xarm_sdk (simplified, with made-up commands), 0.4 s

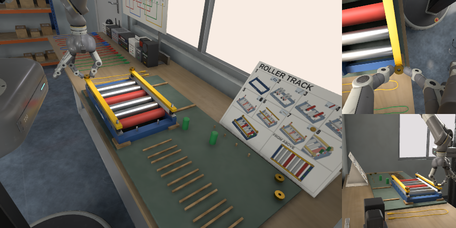R 203 526 944, 0 0 -100, -99 -13 0, 21, tips 0 -23 176, 30 122 159, 0 21 178, -30 120 161. Base. Camera 341 -391 1363, 24 78 -58, 97 -24 8
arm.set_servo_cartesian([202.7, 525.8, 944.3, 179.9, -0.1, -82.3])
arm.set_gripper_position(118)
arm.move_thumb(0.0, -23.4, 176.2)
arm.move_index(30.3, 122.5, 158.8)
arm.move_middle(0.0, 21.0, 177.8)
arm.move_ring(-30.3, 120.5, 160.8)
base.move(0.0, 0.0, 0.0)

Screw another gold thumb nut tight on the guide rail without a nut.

arm.set_servo_cartesian([202.4, 525.3, 944.6, 180.0, -0.1, -128.1])
arm.set_gripper_position(29)
arm.move_thumb(0.0, -7.2, 170.4)
arm.move_index(30.3, 109.5, 168.9)
arm.move_middle(0.0, -0.4, 169.1)
arm.move_ring(-30.3, 109.2, 169.1)
base.move(0.2, 0.0, 0.0)
